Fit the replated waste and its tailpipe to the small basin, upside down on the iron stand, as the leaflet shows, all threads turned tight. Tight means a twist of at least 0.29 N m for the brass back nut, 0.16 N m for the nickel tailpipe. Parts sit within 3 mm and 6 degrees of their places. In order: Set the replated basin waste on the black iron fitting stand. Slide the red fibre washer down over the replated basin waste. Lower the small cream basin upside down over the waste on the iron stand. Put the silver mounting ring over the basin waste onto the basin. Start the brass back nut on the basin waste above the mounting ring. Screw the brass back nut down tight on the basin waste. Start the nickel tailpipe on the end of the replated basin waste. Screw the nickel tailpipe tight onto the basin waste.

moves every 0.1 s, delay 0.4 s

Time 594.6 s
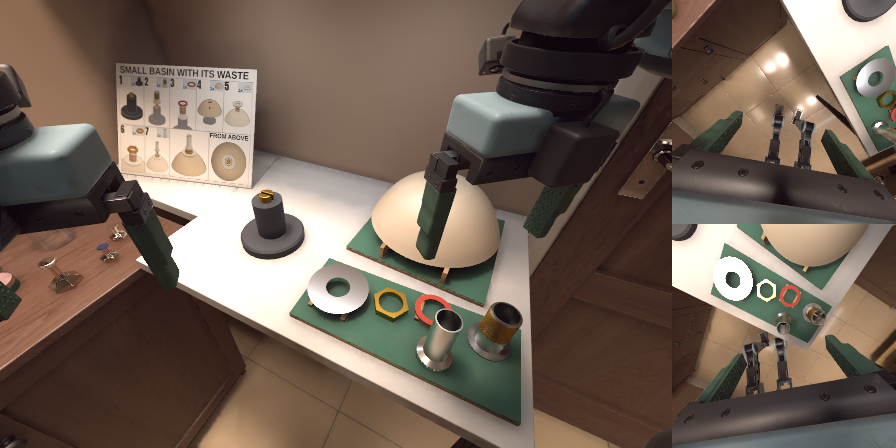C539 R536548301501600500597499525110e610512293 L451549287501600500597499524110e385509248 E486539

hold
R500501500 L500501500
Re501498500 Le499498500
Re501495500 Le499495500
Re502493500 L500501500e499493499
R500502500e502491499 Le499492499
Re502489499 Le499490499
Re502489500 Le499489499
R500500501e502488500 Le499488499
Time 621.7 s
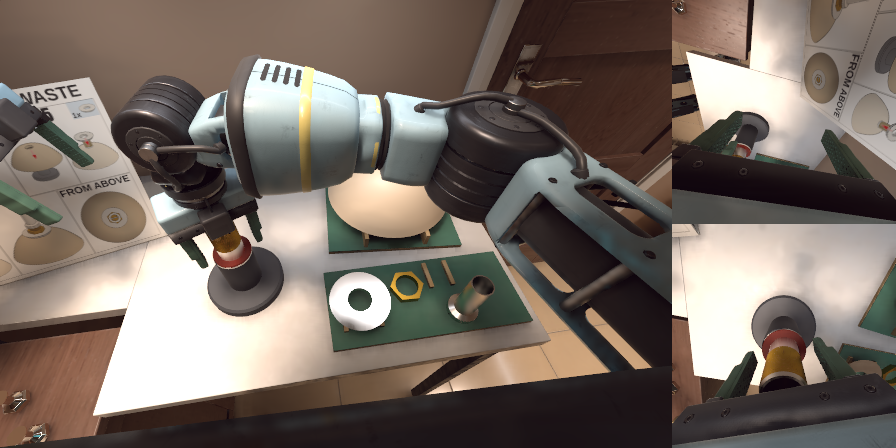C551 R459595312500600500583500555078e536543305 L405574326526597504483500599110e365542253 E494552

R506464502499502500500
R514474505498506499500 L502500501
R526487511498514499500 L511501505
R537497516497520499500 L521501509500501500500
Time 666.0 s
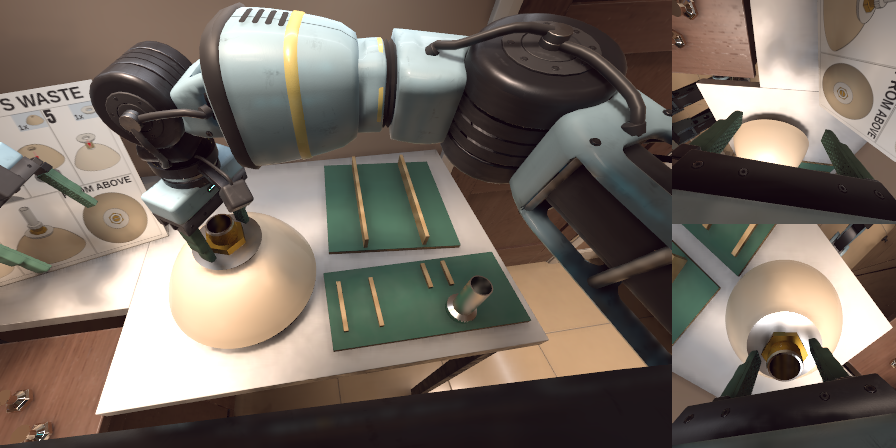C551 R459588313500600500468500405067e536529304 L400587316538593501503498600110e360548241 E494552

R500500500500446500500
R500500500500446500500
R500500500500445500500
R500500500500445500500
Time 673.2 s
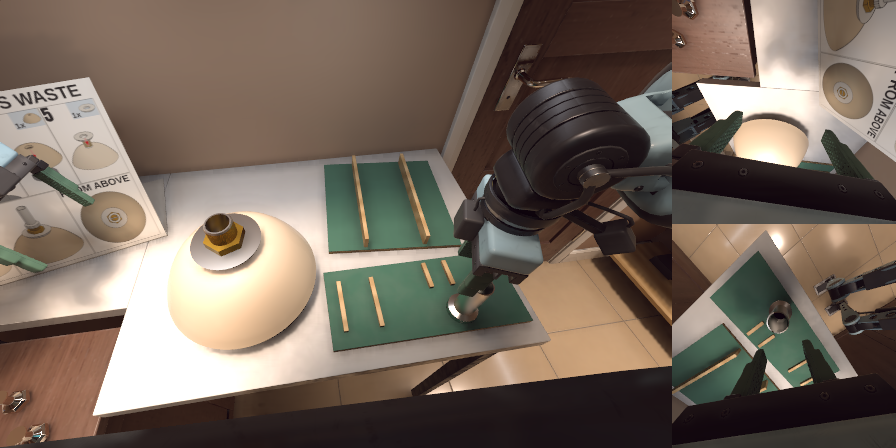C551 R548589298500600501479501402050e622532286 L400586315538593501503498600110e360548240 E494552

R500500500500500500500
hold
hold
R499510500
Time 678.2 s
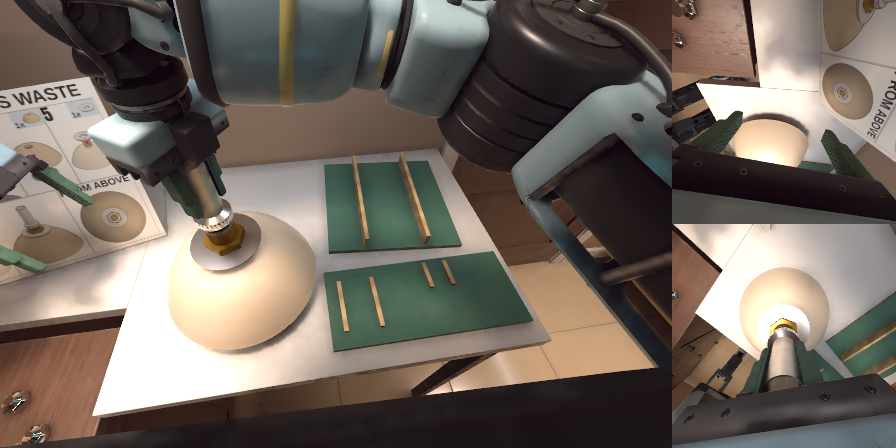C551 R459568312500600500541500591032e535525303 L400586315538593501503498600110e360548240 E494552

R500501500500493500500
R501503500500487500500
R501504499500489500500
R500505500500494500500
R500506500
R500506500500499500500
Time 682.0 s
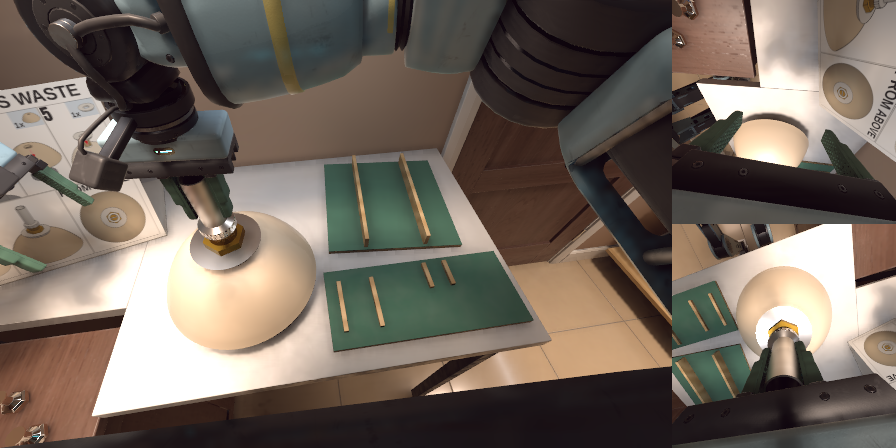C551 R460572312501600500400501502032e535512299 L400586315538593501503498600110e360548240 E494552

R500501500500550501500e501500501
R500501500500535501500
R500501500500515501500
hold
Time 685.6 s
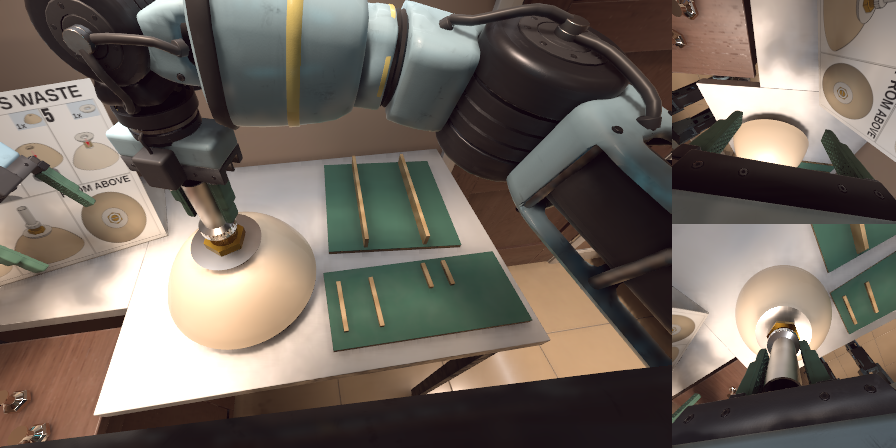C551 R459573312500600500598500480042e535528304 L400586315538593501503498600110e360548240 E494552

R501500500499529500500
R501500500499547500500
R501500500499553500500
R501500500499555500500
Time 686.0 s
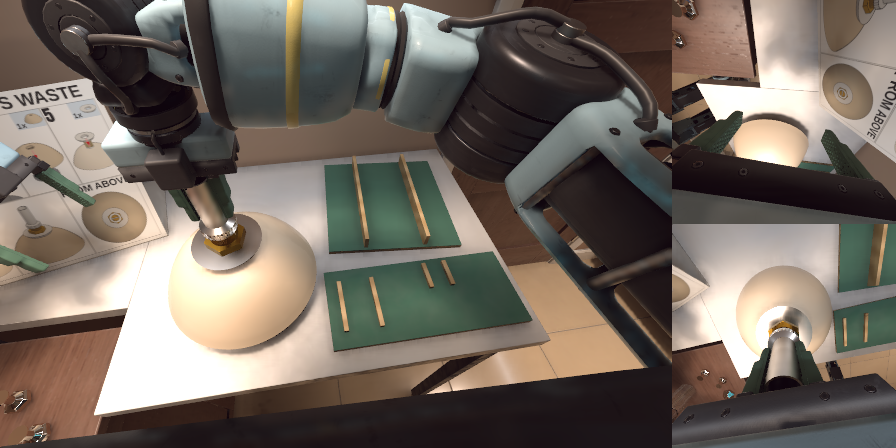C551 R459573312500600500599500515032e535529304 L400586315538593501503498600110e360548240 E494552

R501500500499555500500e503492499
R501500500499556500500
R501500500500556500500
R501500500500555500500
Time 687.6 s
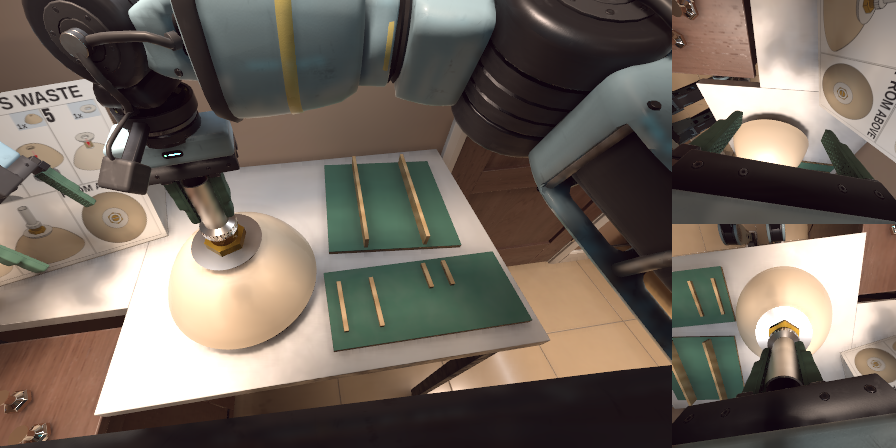C551 R460574312501600500401501483032e536520302 L400587315538593501503498600110e360548240 E494552

R500499500500555501500
R500499500500548500500
R500499500500526500500
R500499500500508501500
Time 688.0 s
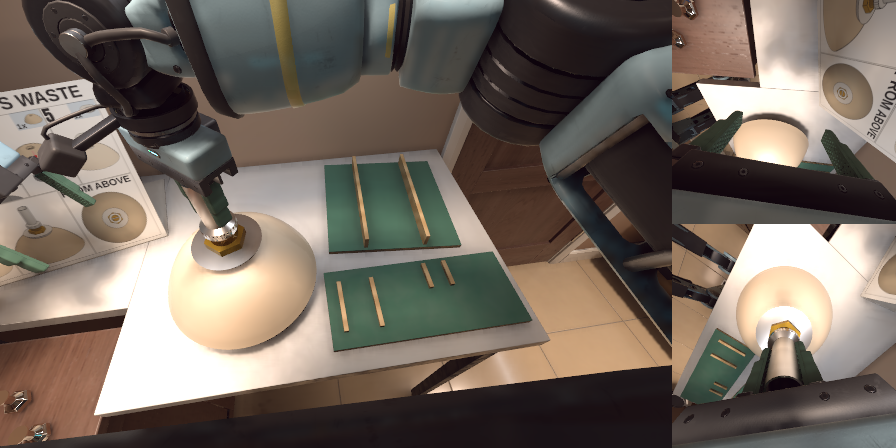C551 R460574312501600500421501562032e536517301 L400586315538593501503498600110e360548240 E494552

hold
hold
hold
hold
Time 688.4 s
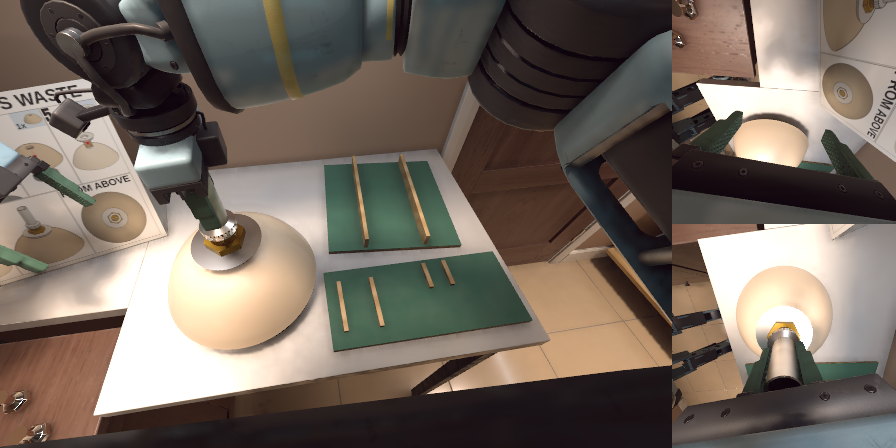C551 R459574312501600500475500597032e535514300 L400586315538593501503498600110e360548240 E494552

R501498500
hold
hold
R501498500500500500510
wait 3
R499501500500499501500
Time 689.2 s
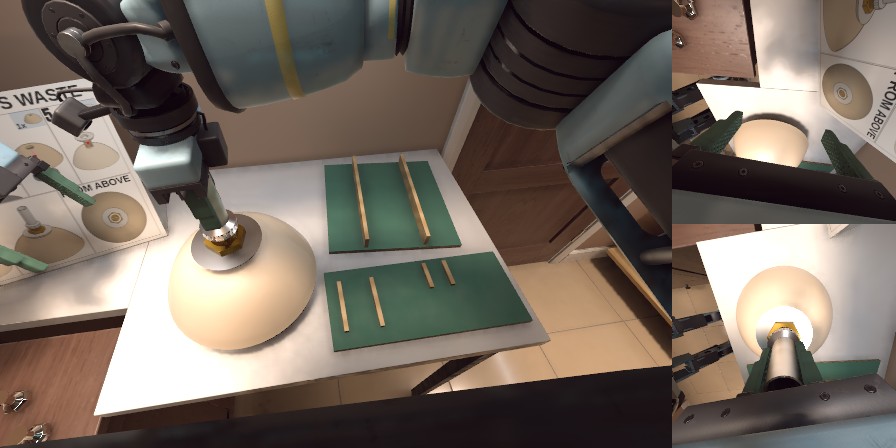C551 R460574312501600500476500597032e536513300 L400586315538593501503498600110e360548240 E494552

R499500500500483500500
R500500500500461500500
R500500500500449500500
R501501500500446500500
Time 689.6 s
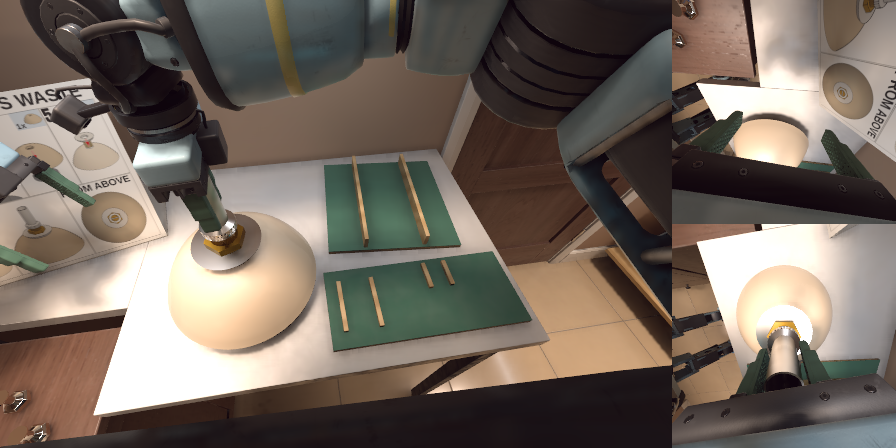C551 R460573312500600500476500597042e536513300 L400586315538593501503498600110e360548240 E494552

R500500500500445500500
R500500500501445500500
R500500500501445500500
R500501500500446500500
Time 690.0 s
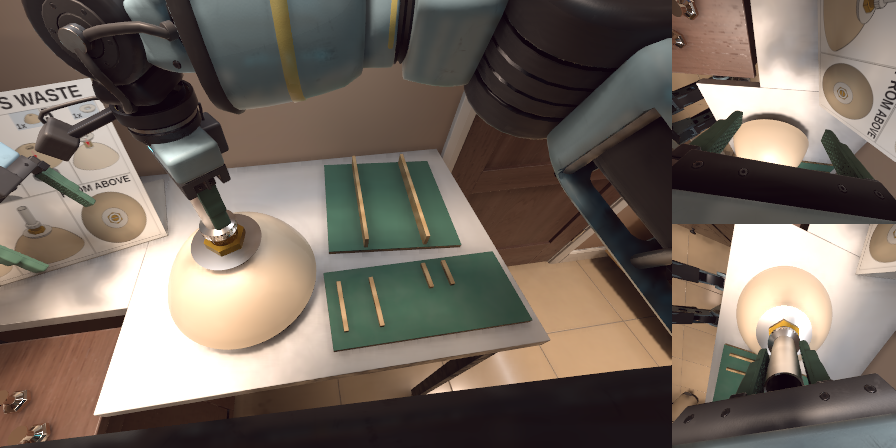C551 R460573312500600500425500566042e536516301 L400586315538593501503498600110e360548240 E494552

R500500500500446500500
R500500500500446500500
R500500500500446500500
R500500500500445500500
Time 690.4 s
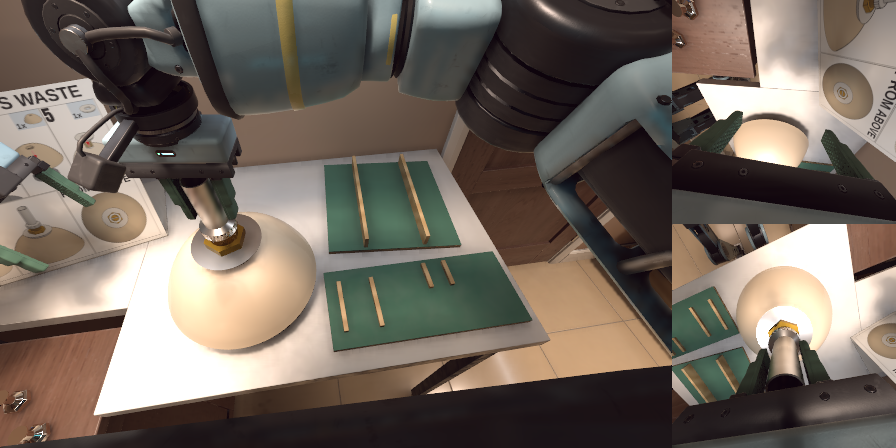C551 R460573312500600500401500488042e536520302 L400586315538593501503498600110e360548240 E494552

R500500500500445500500
R500500500500446500500
R500500500500446501500
R500501500500445501500
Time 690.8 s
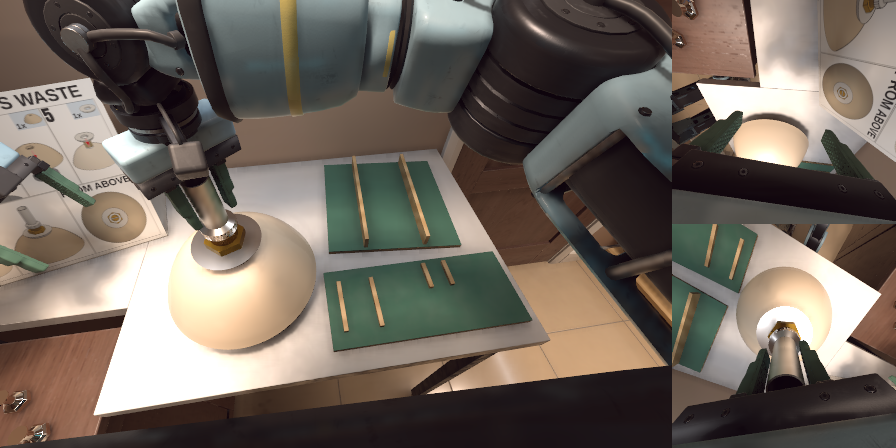C551 R460573312500600500442500419042e536523303 L400586315538593501503498600110e360548240 E494552

R500501500500445500500
R500500500501446500500
R500500500500446500500
R500500500500445500500
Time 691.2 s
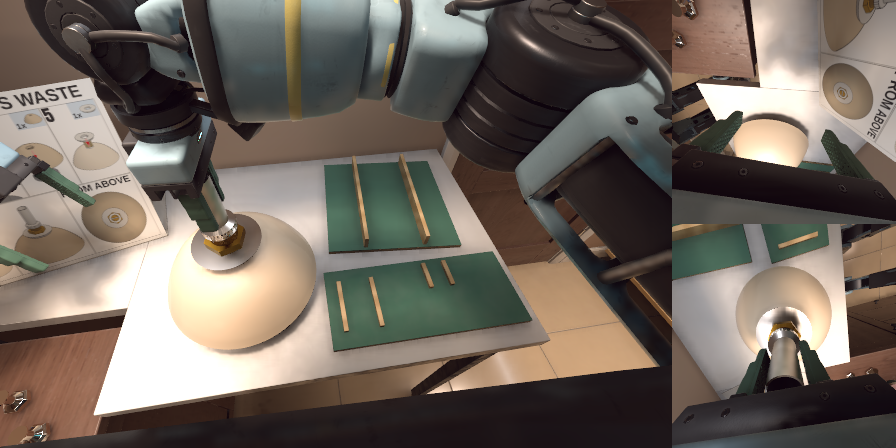C551 R460573312500600500522500402042e536526303 L400586315538593501503498600110e360548240 E494552

R500500500500445500500
R500500500500446500500
R500500500500462500500
R500500500500485500500
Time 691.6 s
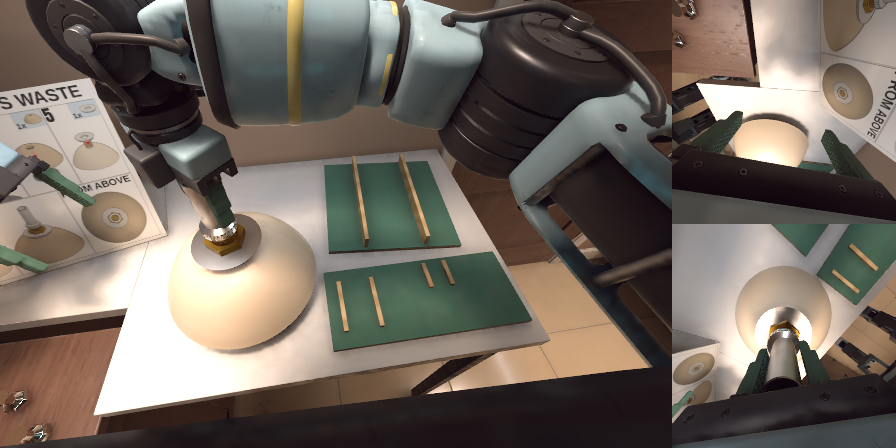C551 R460573312500600500587500451042e536528304 L400586315538593501503498600110e360548240 E494552

hold
R500500500500500500482
hold
hold
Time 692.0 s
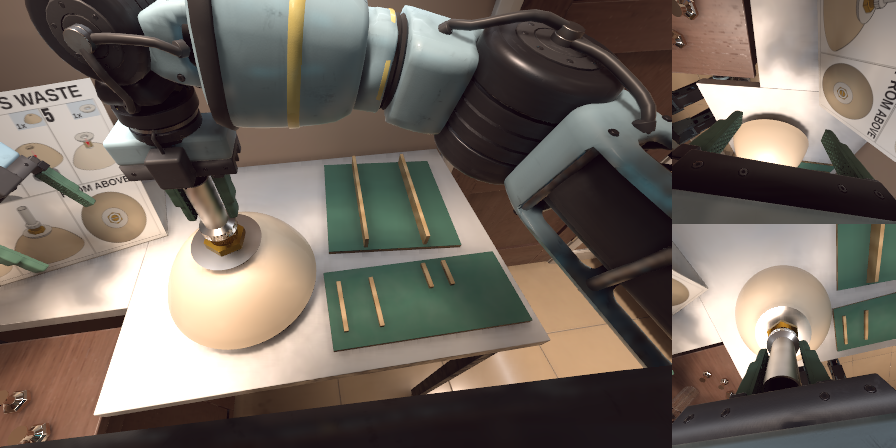C551 R460573312500600500599500514042e535529304 L400586315538593501503498600110e360548240 E494552

hold
R501500500500501500500
R501500500500517500500
R501500500500539500500
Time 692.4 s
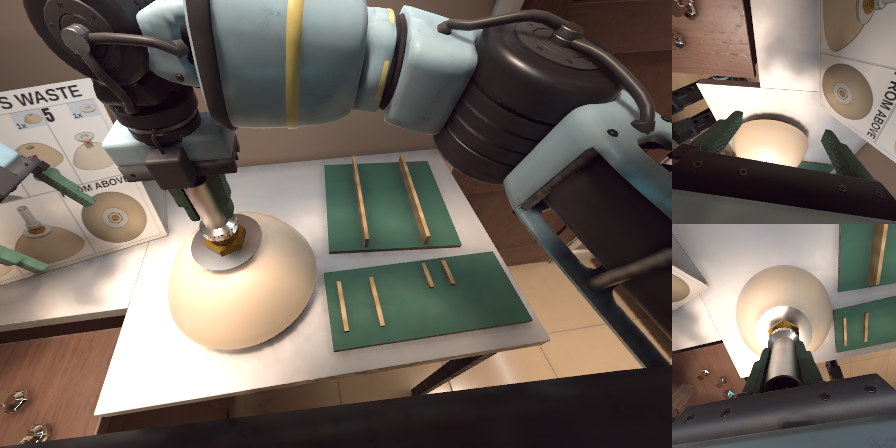C551 R460573312501600500599500515032e535529304 L400586315538593501503498600110e360548240 E494552

R501500500500552500500e502494500
R501500500500555500500
R501500500500555500500
R501500500500555500500
R501500500500555500500
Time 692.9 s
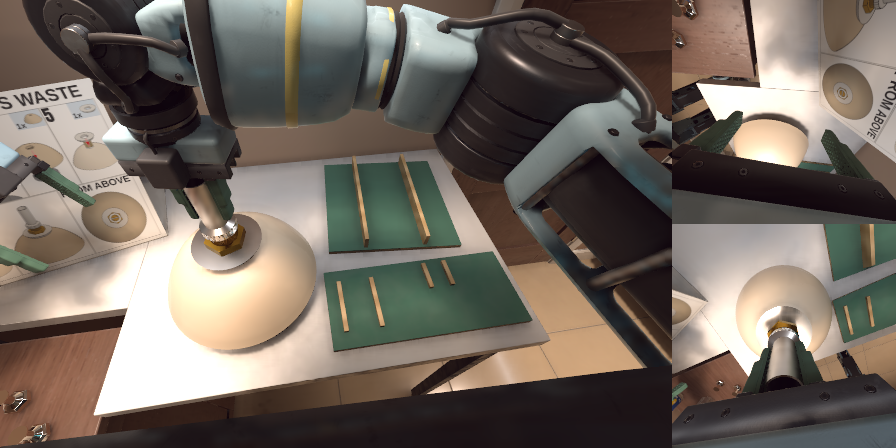C551 R459573312500600500599500486032e535529304 L400586315538593501503498600110e360548240 E494552

R501500500500554500500
R501500500500554500500
R501500500499554500500
R501500500499555500500
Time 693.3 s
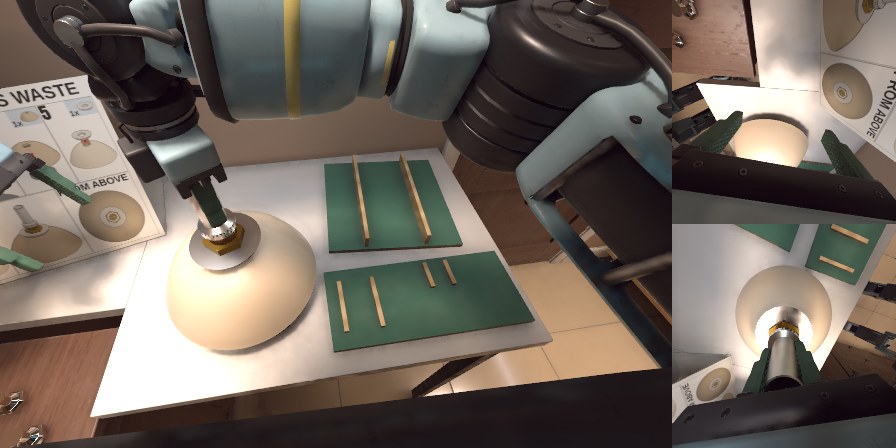C551 R460572312500600500564500423032e536525303 L400585315538593501503497600110e360547240 E494552

R501500500499555500500
R501500500499555500500
R501500500499555500500
R501500500499555500500
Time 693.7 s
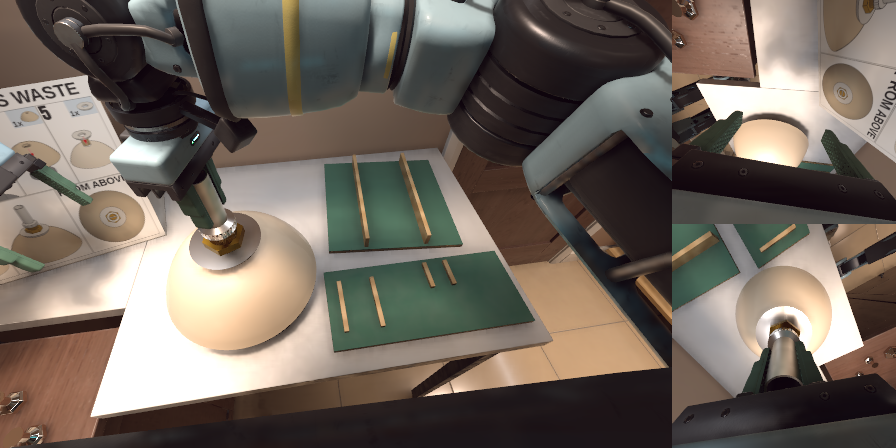C551 R460572312500600500476500403032e536523303 L400585315538593501503498600110e360547240 E494552

R501500500499554500500e501489497
R501500500499554500500
R501500500499555500500
R501499500499555500500
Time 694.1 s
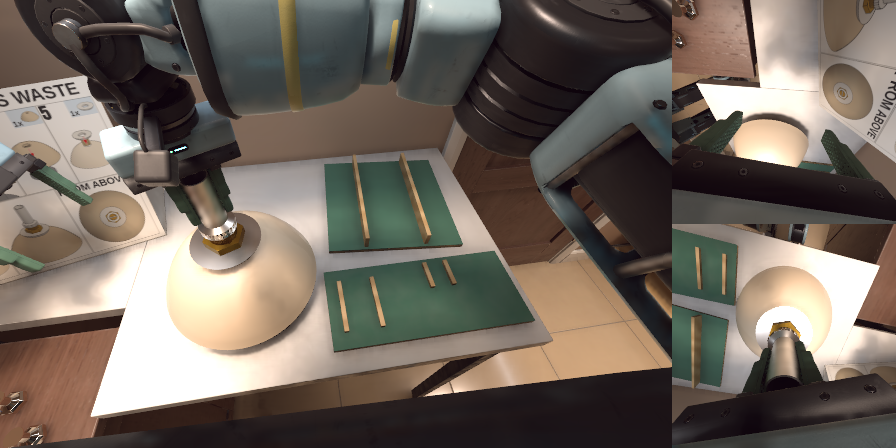C551 R460572312500600501411500454032e536521302 L400585315538593501503498600110e360547240 E494552

R501499500499555501500
R501499500499555501500
R501499500499554501500
R500499500500538500500
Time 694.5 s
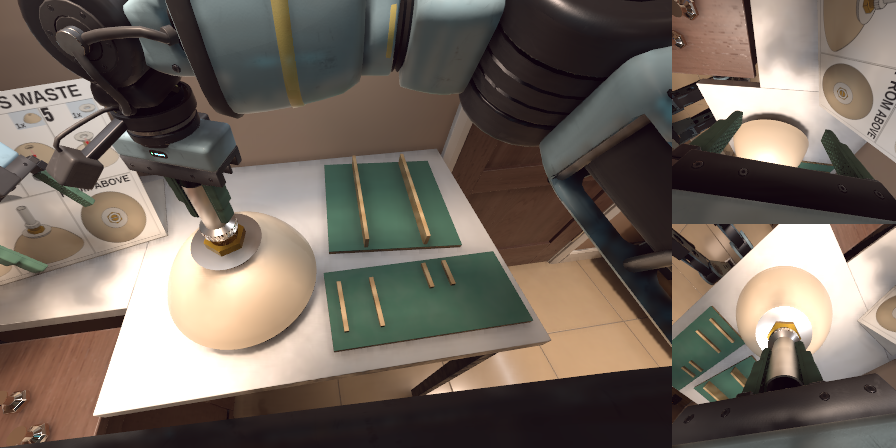C551 R460573312501600500406500534032e536517301 L400586315538593501503498600110e360548240 E494552

R500499500500516500500
R501499500
hold
R501499500500500501510
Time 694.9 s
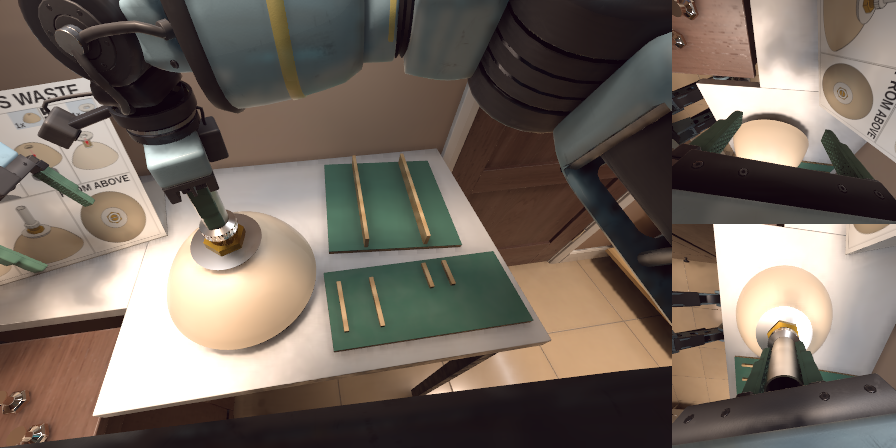C551 R460573312500600500462500593032e536514300 L400586315538593501503498600110e360548240 E494552

hold
hold
hold
R499500500500499500500
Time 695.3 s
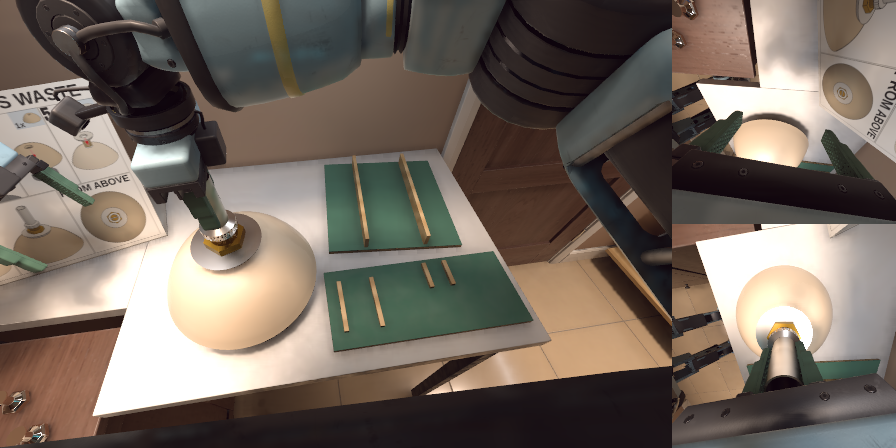C551 R460573312501600500476500597032e535513299 L400586315538593501503498600110e360548240 E494552

R500500500500483500500
R500500500500461500500
R500500500500449500500
R500501500500445500500
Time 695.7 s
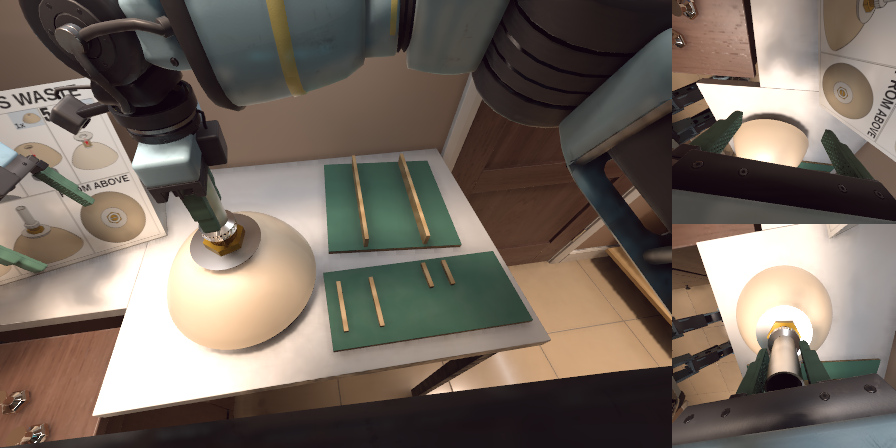C551 R460573312500600500476500597042e536513299 L400586315538593501503498600110e360548240 E494552

R500500500500445500500
R500500500500446500500
R500500500500446500500
R500501500500445500500
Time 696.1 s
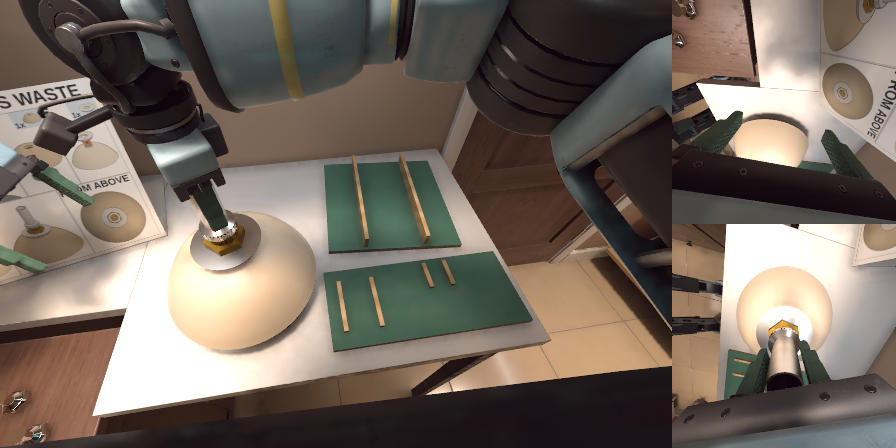C551 R460573312500600500433500574042e536516301 L400586315538593501503498600110e360548240 E494552

R500500500501445501500
R500500500500446501500
R501500500500446500500
R500500500501445500500
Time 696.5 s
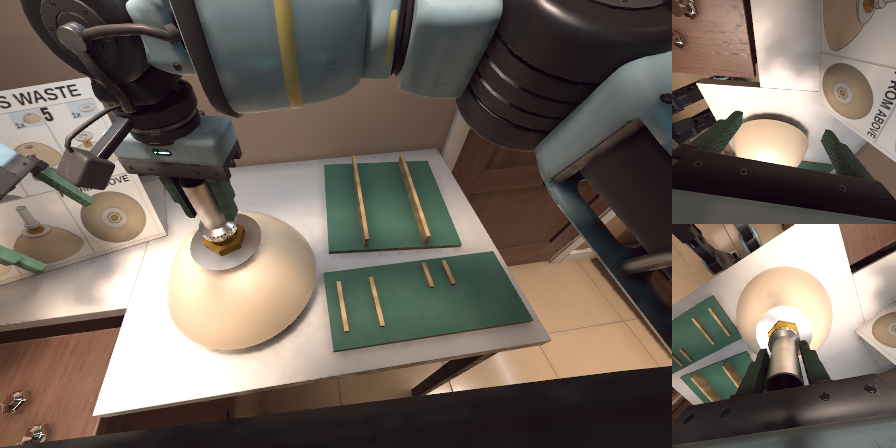C551 R460573312500600499400500499042e536520302 L400586315538593501503498600110e360548240 E494552

R500500500501445500500
R500501500500446500500
R500500500500446500500
R500500500500445500500
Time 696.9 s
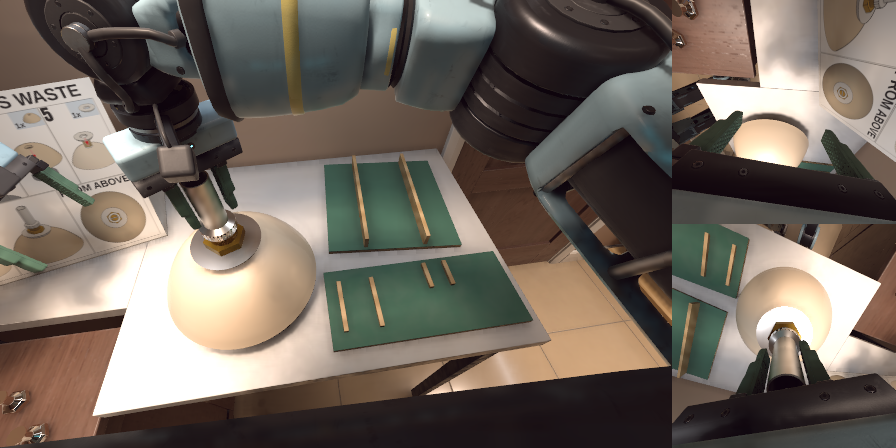C551 R460573312500600499434500425042e536523303 L400586315538593501503498600110e360548240 E494552

R500500500500445500500
R500500500500446500500
R500500500500446500500
R500501500500445500500
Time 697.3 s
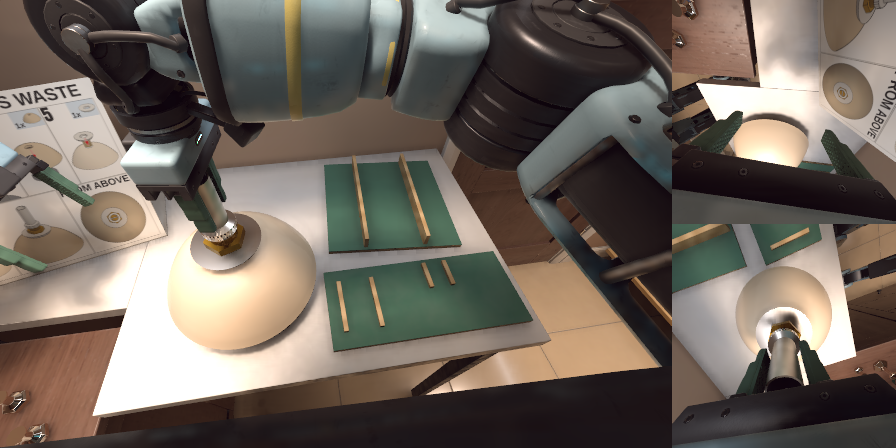C551 R460573312500600500511500401042e536525303 L400586315538593501503498600110e360548240 E494552

R500500500500445500500
R500500500500446500500
R500500500500463500500
R500500500500485500500
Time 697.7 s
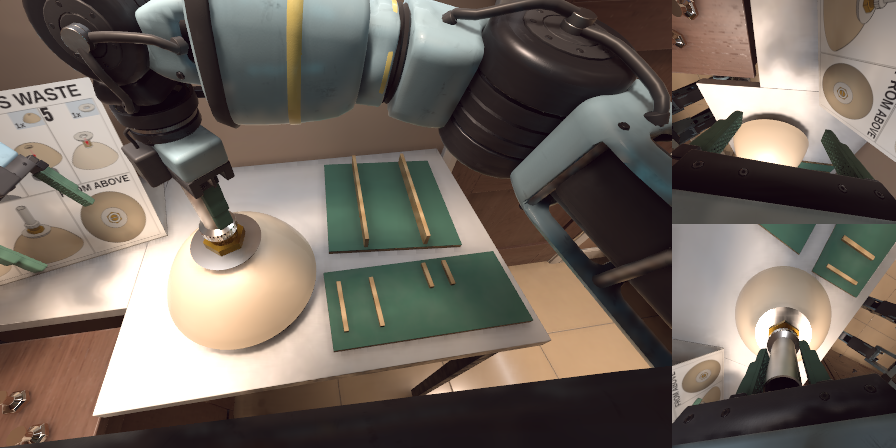C551 R460573312500600500581500442042e536527304 L400586315538593501503498600110e360548240 E494552

R500500500500497500500
R500500500500500500482
hold
hold
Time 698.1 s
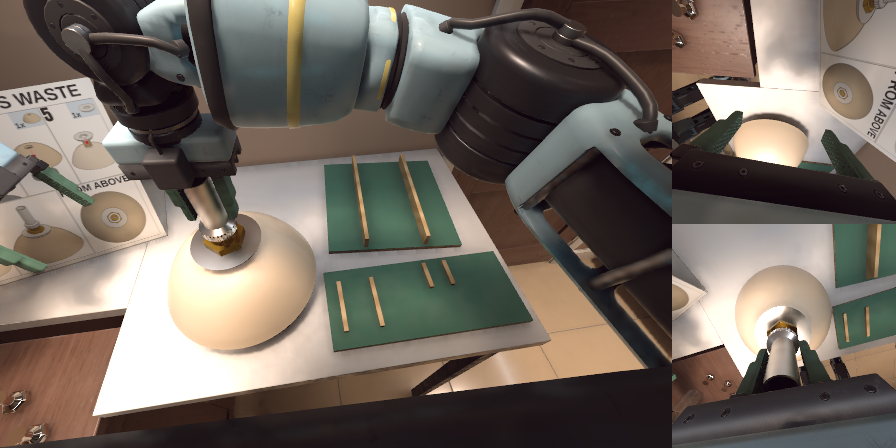C551 R460573312500600500599500511042e535529304 L400586315538593501503498600110e360548240 E494552

R501500500500500500500
hold
R501500500500516500500
R501500500500537500500
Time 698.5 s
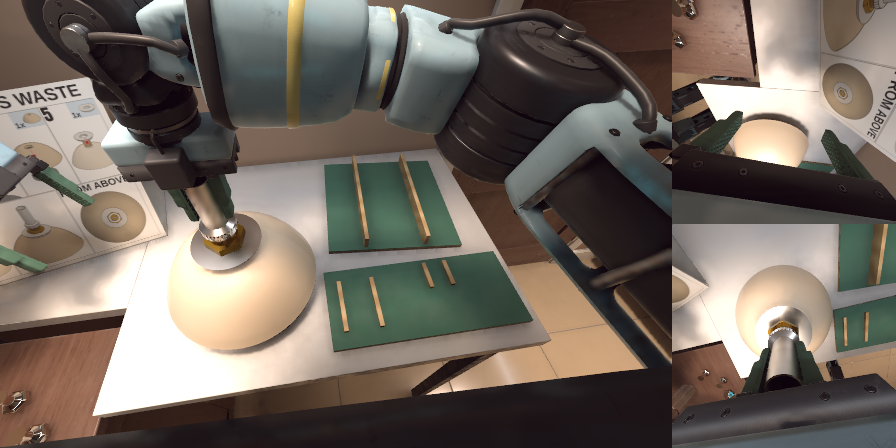C551 R460573312500600500599500514032e535529304 L400586315538593501503498600110e360548240 E494552

R501500500500548500500e503493499
R501500500500551500500
R501500500500551500500
R501500500500552500500
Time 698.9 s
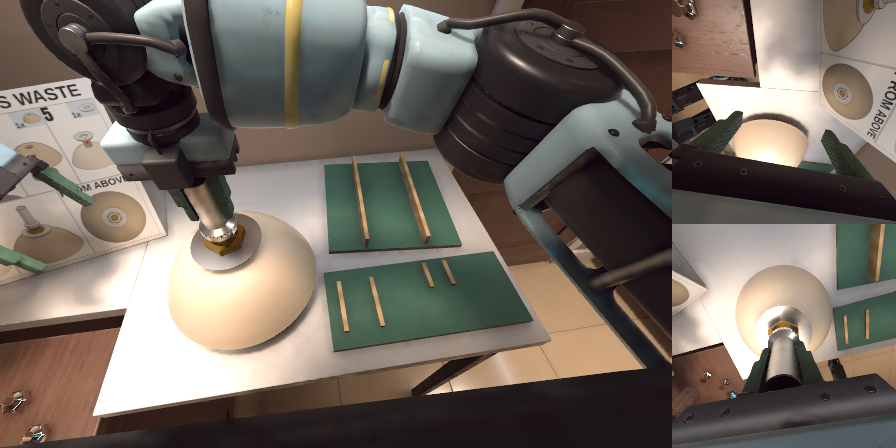C551 R459573312501600500600499505032e535529304 L400586315538593501503498600110e360548240 E494552

R501500500500552500500
R501500500500552500500
R501500500500552500500
R501500500500552500500
